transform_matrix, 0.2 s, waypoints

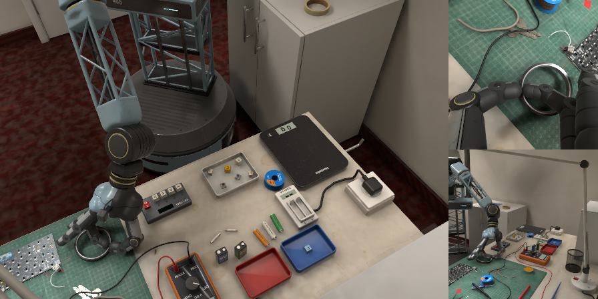R 980 287 762, 59 -13 -80, -1 -99 16, 0, tips 0 -15 158, 30 104 173, 0 8 160, -30 113 167. Camera 1286 708 1657, -59 -21 -78, -29 96 -3
matrix: 0.810 -0.007 0.586 0.980 0.086 -0.988 -0.130 0.287 0.580 0.156 -0.799 0.762; gripper: 0.000; thumb: 0.000 -0.015 0.158; index: 0.030 0.104 0.173; middle: 0.000 0.008 0.160; ring: -0.030 0.113 0.167

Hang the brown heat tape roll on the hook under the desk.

matrix: 0.809 -0.004 0.588 0.980 0.083 -0.989 -0.120 0.289 0.583 0.145 -0.800 0.769; thumb: 0.000 -0.005 0.152; index: 0.030 0.109 0.169; middle: 0.000 -0.005 0.151; ring: -0.030 0.109 0.170
